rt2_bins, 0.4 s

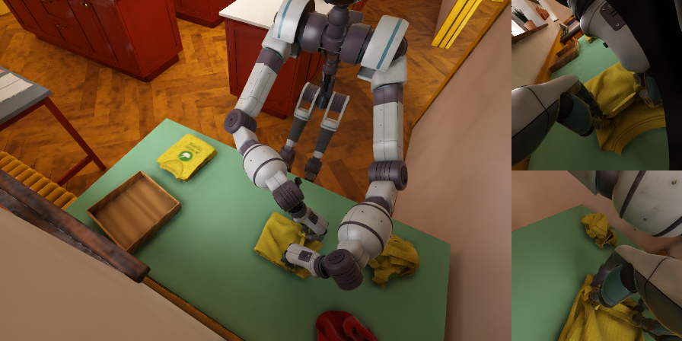R 697 235 46, 1 1 -100, 0 100 1, 0, tips 21 44 153, 30 65 155, 6 63 154. L 833 234 46, 1 0 -100, -1 100 0, 1, tips 21 -46 153, 30 -70 155, 6 -66 155. Base. Camera 1123 200 974, -51 -26 -82, -49 87 2

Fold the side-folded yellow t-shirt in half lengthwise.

0 127 137 128 126 129 128 160 127 105 130 128 150 129 128 147 129 128 138 128 127 130 128 150 127 153 131 128 106 130 128 111 129 128 128 128
